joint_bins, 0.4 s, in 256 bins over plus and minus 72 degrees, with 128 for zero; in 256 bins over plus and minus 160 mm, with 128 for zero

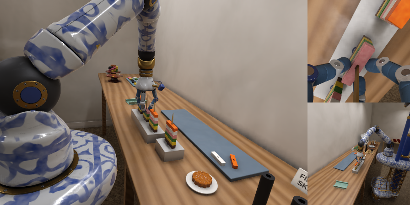R joints -20 45 40 92 -36 55 -107, 410 370 95, 3 -2 -100, -100 0 -3, 22, tips 0 -21 147, 15 10 146, -15 10 146. Torso joints 527. Base. Camera 167 -382 383, 34 89 -31, 94 -33 7

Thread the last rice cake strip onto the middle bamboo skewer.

128 122 129 125 134 135 133 60 128 125 128 131 130 128 125 130 128 128 128 128 128
